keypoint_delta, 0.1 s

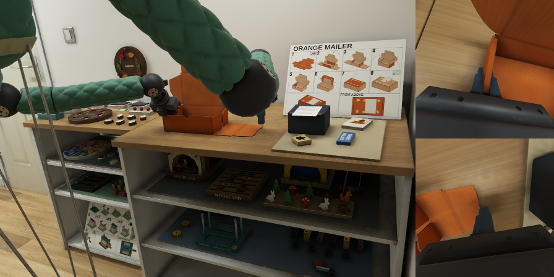R 160 360 1175, 0 100 0, 89 0 -45, 0. L -169 373 1343, 27 80 53, 89 0 -45, 9. Base. Camera 400, -3 33 94, 100 9 0

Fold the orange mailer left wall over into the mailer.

R502507501 L499507498493496507509496499
